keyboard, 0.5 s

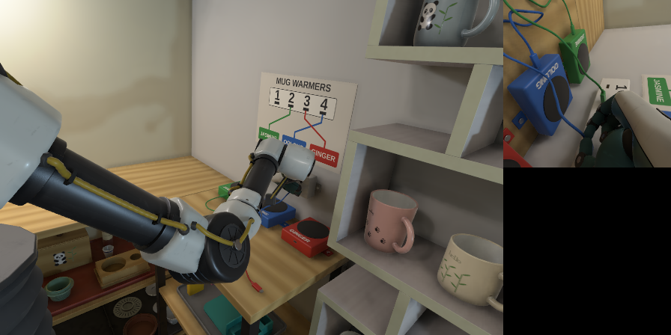R 151 356 773, 54 71 45, -64 -1 77, 0, tips 19 38 106, 19 50 107, 7 45 63, -10 43 56, -22 42 51. Base. Camera 472, 3 35 94, 100 -8 0

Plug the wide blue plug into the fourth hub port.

> a5 f1 s3 z16 thumb -2 -20 3 index -4 24 4 middle -1 -2 11 ring 0 -2 9 little 1 -3 6
